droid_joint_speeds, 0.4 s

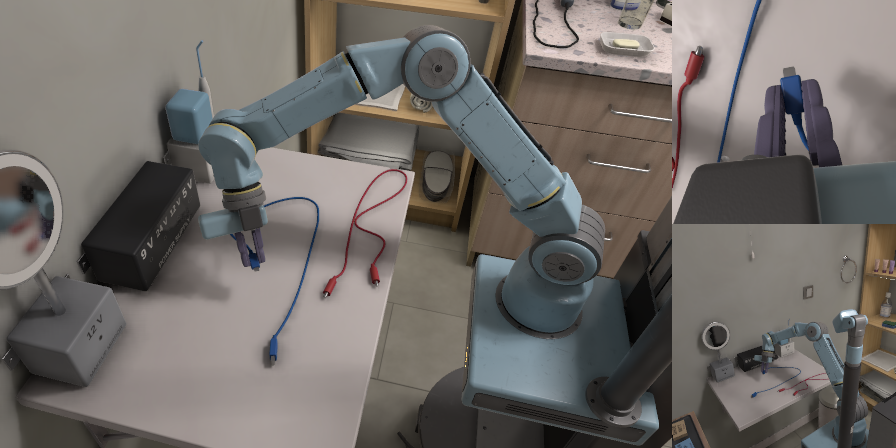R joints 9 40 32 83 -17 84 -133, 572 173 91, -28 39 -88, 83 56 -2, 13. Torso joints 484. Camera 316 729 770, 15 -69 -71, -97 -24 2

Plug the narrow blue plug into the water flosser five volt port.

[0.33, -0.17, -0.23, 0.26, 0.71, -0.66, 0.77, 1.00, 0.000]
